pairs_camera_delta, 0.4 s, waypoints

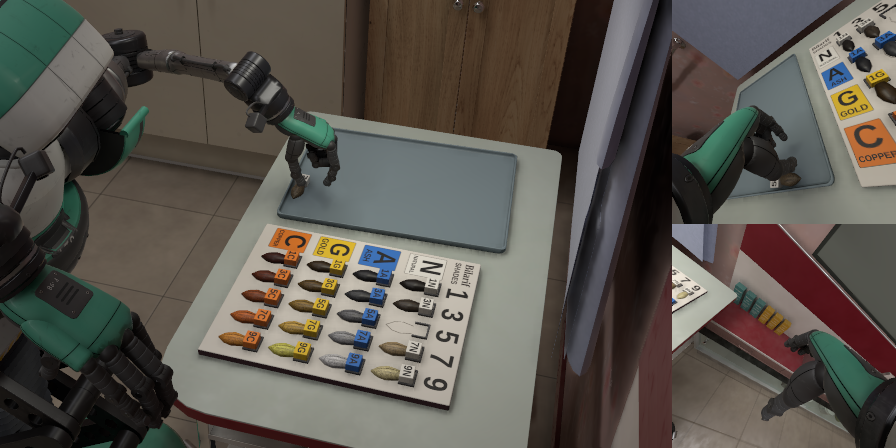R -211 146 813, -2 78 62, 97 18 -19, 96, tips 15 -12 123, 21 106 124, 4 106 125, -13 107 122, -28 104 102. L -37 -78 1536, 1 78 62, -100 1 0, 17, tips 15 -24 124, 15 -69 125, 7 -43 74, -10 -40 66, -21 -39 59. Base. Camera 950, 2 -79 -62

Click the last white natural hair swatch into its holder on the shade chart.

R: position x=+0 y=+0 z=+0 rotation rx=-0.1 ry=+0.1 rz=+0.0 | L: position x=-20 y=-39 z=+70 rotation rx=+0.0 ry=+13.5 rz=+10.2 grip=-1 thumb thumb_x=+0 thumb_y=+0 thumb_z=+0 index index_x=+0 index_y=+0 index_z=+0 middle middle_x=+0 middle_y=+0 middle_z=+0 ring ring_x=+0 ring_y=+0 ring_z=+0 little little_x=+0 little_y=+0 little_z=+0
